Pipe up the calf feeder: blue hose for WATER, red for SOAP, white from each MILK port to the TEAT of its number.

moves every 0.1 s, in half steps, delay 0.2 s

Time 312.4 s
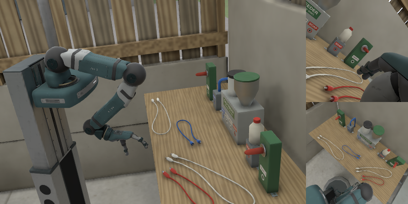C524 R457702566547588493585453478096t515488623i521606624m504606625e468606560

hold
Rm500498500
Ri498500500m500481499
Ri496500500m500456485
Ri495500500m501444462
Rm502457456
Ri498500500m502481467
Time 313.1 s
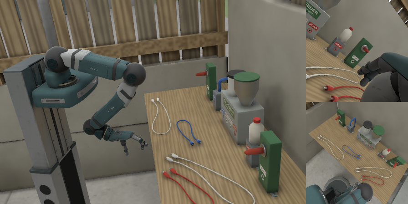C524 R457702566547588493585453478077t515488623i517605624m505554601e468606560

Rm501495486
Rm501498493
Rt500501500i499499500m500500495
R511490508496494502500t500506502i499494502m500500496
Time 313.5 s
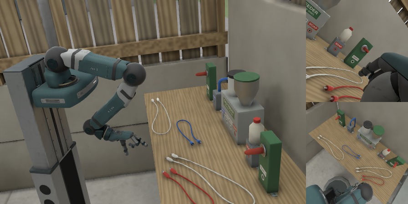C524 R457702566547588493585453478072t515488623i516605624m506543578e468606560

R526472521490484503500t500525505i500476505m500500497
R541458533486476503500t500506502i500494502m500500499
R547452541483472502500t500516502i500484502m500500498
R549446549481470503500t500494498i500508498m500500501
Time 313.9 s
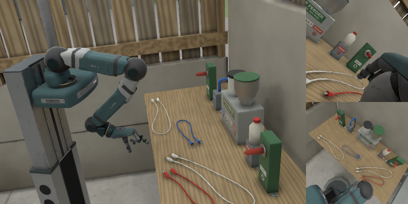C524 R462697570546588492588453489049t515503627i515590628m506543573e471597565

R546444553481468503500t500496498i500505498
R546446558480468501500t500498499i500503499
R545446560480468501500t500512501i500487501m500500498
R543444564481470498500t500502499i500498499m500501500
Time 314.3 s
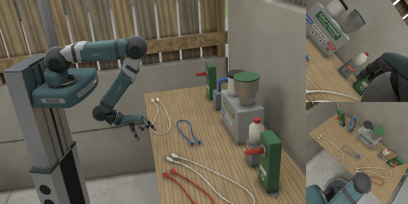C524 R473685581547588490588455517054t515500625i515594626m506543574e472577579

R538444568481468498500t500505499i500495499
R535444572481468498500t500502498i500499498m500500501
R533446575481470498500t500507499i500492499
R529446577480470496500t500509500i500491500
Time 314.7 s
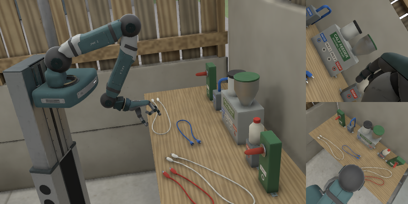C524 R482672598551585488579459546041t515508625i515585626m506544574e465556592

R526444581482468495500t500509500i500490500m500500499
R524444584482468495500t501522497i502479497m500500497
R520444586481470494500t500503500i500495500m500500501
R515444589483470493500t500502500i500496500m500500501
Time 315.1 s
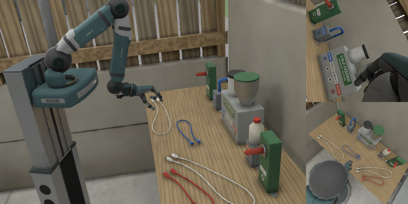C524 R488661613556582488566464566024t516519624i516572625m506544573e453539601

R511446590483470493500t499499501i499501501m500500502
R508446592483470493500i499497500
R503446592482470491500t500504500
R499446592484470490500t501507499i501494499
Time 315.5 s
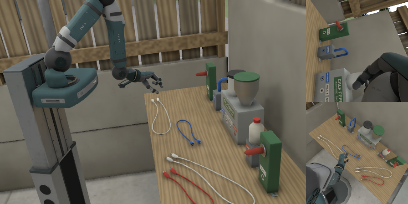C524 R491648634564577491545473585017t515524624i515568625m506543574e440526606

R495446594484470490500t502519495i503482495m500500497
R491448594484470490500t500506499i501494499m500500499
R486448594486472489500t499496501i499506501m500500501
R482452589487472491500
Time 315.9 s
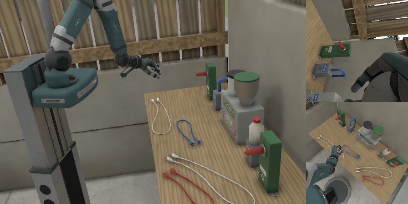C524 R491637652570571496525481595000t516536622i517555622m506543572e428519608

R480454586488474490500
R480458577491476491500
R479464566492480493500
R485476546493486495500
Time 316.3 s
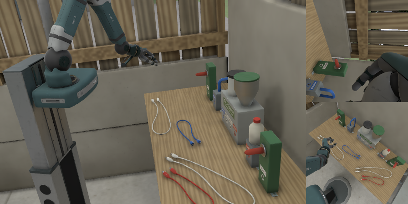C524 R487627670575566504505489599013t515527624i516567625m506544575e419515609

R493490521
R496498506
hold
hold
